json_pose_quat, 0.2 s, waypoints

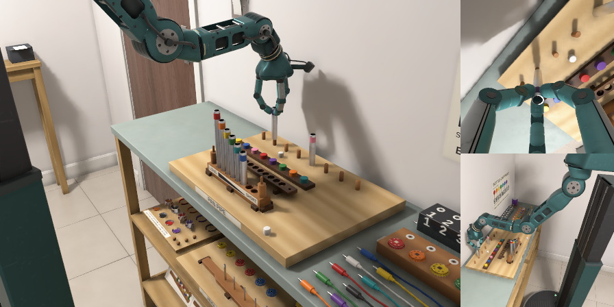R 600 -119 133, 0 -1 -100, -100 4 0, 8, tips 0 -12 150, 11 6 150, -11 6 150. Base. Camera -360 -800 573, 67 60 -44, 65 -76 -5
{"arm": {"position": [0.600, -0.119, 0.133], "rotation": [0.002, 0.691, -0.723, 0.003], "gripper": 0.008, "thumb": [0.000, -0.012, 0.150], "index": [0.011, 0.006, 0.150], "middle": [-0.011, 0.006, 0.150]}, "base": [0.000, 0.000, 0.000]}

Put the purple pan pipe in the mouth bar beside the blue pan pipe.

{"arm": {"position": [0.587, -0.127, 0.152], "rotation": [0.002, 0.694, -0.720, 0.003], "gripper": 0.036, "thumb": [0.000, 0.020, 0.128], "index": [-0.026, -0.015, 0.115], "middle": [0.025, -0.015, 0.115]}}
